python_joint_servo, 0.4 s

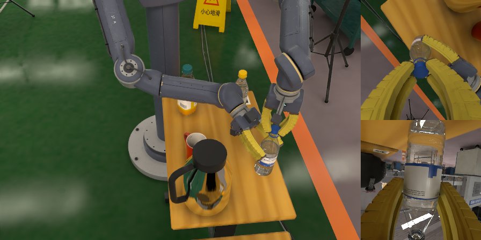R joints 53 6 -79 70 0 -57 97, 792 88 868, 91 23 -35, -24 97 0, 58. L joints 92 5 -112 39 -100 93 144, 785 87 976, 0 0 -100, -66 -75 0, 19. Camera 1293 -417 1731, -63 24 -74, 37 93 -1
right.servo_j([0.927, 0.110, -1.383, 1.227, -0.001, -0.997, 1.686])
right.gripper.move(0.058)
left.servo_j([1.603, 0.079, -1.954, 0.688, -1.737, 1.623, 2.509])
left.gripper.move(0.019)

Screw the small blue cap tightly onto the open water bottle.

right.servo_j([0.926, 0.111, -1.383, 1.230, -0.006, -1.000, 1.686])
right.gripper.move(0.050)
left.servo_j([1.591, 0.079, -1.952, 0.688, -1.740, 1.608, 2.518])
left.gripper.move(0.013)
